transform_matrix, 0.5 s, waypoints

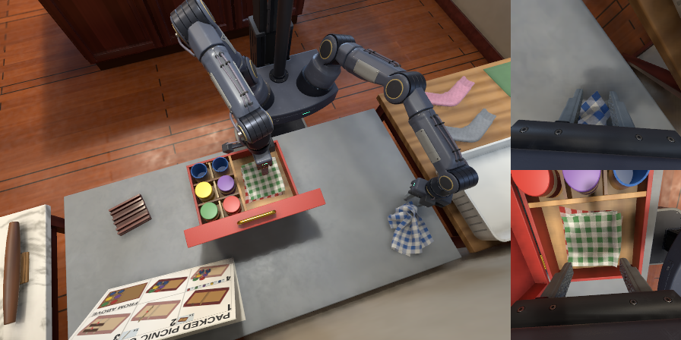R 432 -236 961, 1 7 -100, -100 0 -1, 70. L 688 261 821, 0 1 -100, 71 71 1, 38. Base. Camera 758 -345 1730, -36 10 -93, 30 95 -2
right matrix: -0.003 -1.000 0.007 0.432 -0.998 0.003 0.066 -0.236 -0.066 -0.006 -0.998 0.961; gripper: 0.070
left matrix: -0.707 0.707 0.003 0.688 0.707 0.707 0.005 0.261 0.001 0.006 -1.000 0.821; gripper: 0.038
base: 0.000 0.000 0.000

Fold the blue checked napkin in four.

right matrix: -0.003 -1.000 0.006 0.432 -0.998 0.003 0.066 -0.236 -0.066 -0.006 -0.998 0.962
left matrix: -0.707 0.707 0.003 0.690 0.707 0.707 0.005 0.261 0.001 0.006 -1.000 0.811
